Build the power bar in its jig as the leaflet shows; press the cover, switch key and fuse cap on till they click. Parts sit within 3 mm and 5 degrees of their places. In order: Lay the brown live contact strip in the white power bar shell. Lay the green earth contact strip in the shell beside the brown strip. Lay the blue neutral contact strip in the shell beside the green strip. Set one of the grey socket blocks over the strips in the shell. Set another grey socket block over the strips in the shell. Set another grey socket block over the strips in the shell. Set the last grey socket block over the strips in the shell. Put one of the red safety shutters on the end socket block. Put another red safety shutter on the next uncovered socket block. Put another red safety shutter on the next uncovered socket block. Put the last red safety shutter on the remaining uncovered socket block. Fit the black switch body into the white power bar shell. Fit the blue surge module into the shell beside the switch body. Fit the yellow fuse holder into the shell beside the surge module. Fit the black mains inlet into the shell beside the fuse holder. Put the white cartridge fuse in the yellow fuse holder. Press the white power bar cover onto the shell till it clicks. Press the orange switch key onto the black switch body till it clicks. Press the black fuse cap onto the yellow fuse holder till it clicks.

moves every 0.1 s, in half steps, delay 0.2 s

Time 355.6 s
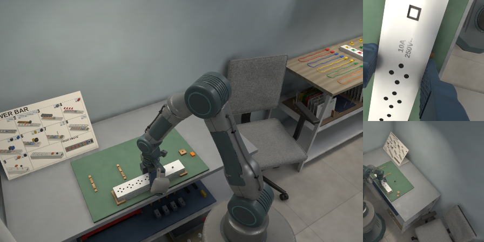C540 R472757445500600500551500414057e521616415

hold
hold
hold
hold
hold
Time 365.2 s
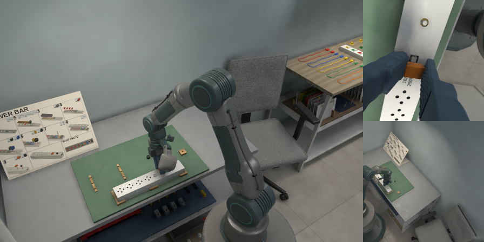C540 R483750456510598482550480416022e525618423

R502506499
R502504499
R502504499
R502504499
R502502499
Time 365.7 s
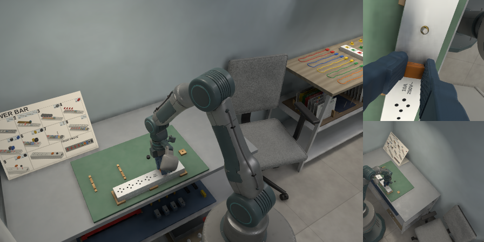C540 R484752457510598482550480416022e524618425

hold
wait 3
R502506499
R502514499
R502520499
R500526500
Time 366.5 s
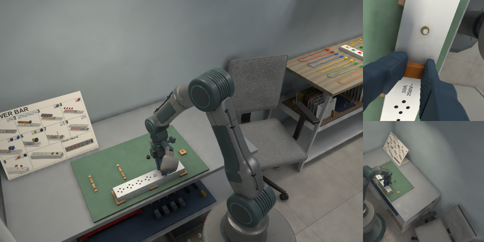C540 R484753457510598482550480416022e524619425

hold
R500528500
hold
R502526499
R502516499
R502506499
R502500499
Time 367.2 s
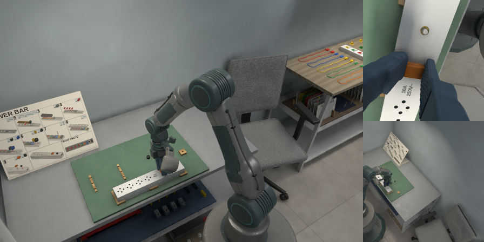C540 R484753457509598483550480416022e523619426

R502496499
hold
hold
R500498500
R500500500
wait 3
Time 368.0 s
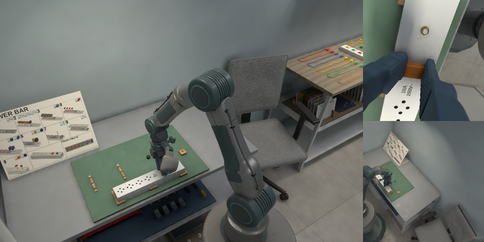C540 R484753457510598482550480416022e524619425

hold
hold
R500500500500500500510
R500500500500500500503
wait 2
R501504502500500500500
hold
R501484502
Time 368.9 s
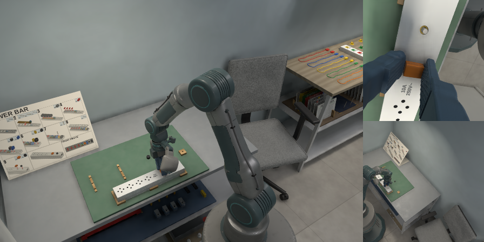C540 R484753457510598482550479416025e524619425

R499456503
R485446525
R461464560
R441488591499500498500
R433502604
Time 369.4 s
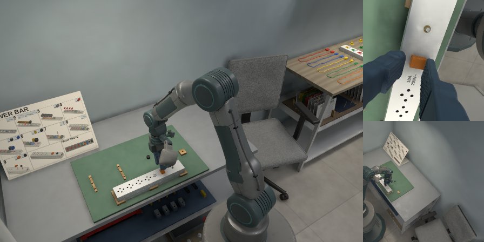C540 R482745461510598483550480416025e526617423

R437516596
R449538581500500500500
R465554558
R481558532
R493544512
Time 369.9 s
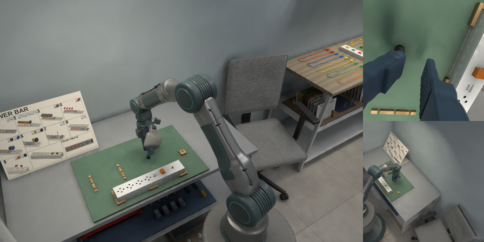C540 R466751485511597481550478416026e514631439

R500520500
hold
hold
hold
hold
